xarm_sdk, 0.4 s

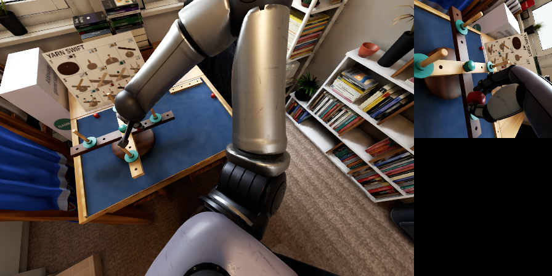R 470 -145 236, 2 -20 -98, 99 15 -1, 18, tips 13 23 104, 20 52 105, 5 54 105, -8 36 47. Base. Head -52 59. Camera 92 -55 668, 32 -40 -86, -78 -62 0
arm.set_servo_cartesian([469.7, -144.5, 236.4, -179.1, 11.3, 99.0])
arm.set_gripper_position(186)
arm.move_thumb(12.6, 22.7, 104.3)
arm.move_index(19.8, 52.2, 105.3)
arm.move_middle(5.4, 53.7, 105.3)
arm.move_ring(-8.4, 35.6, 47.2)
base.move(0.0, 0.0, 0.0)
head.move(-51.7, 59.2)

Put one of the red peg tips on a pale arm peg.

arm.set_servo_cartesian([473.6, -59.5, 238.6, -178.8, 11.1, 103.8])
arm.set_gripper_position(32)
arm.move_thumb(13.8, 31.7, 101.7)
arm.move_index(19.1, 47.6, 104.4)
arm.move_middle(5.3, 50.0, 104.1)
arm.move_ring(-8.4, 35.7, 47.1)
head.move(-51.7, 59.1)
